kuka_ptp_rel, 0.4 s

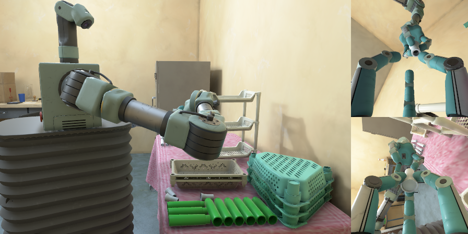R joints 65 49 -66 120 -103 35 -1, 502 -27 285, 33 89 -31, -36 -19 -92, 14, tips 0 -14 145, 13 7 146, -13 7 146. L joints 53 23 -45 61 -61 105 45, 519 43 277, -33 -91 26, 16 -33 -93, 35, tips 0 26 147, 22 -13 146, -22 -13 146. Torso joints 313. Base. Camera -30 -961 459, 43 88 -17, 90 -44 1

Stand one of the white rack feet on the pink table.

R: PTP_REL {A1 -0.17, A2 -0.17, A3 0.16, A4 0.20, A5 -0.58, A6 -0.38, A7 0.83}
R: GRIP(0.2)
L: GRIP(35.5)
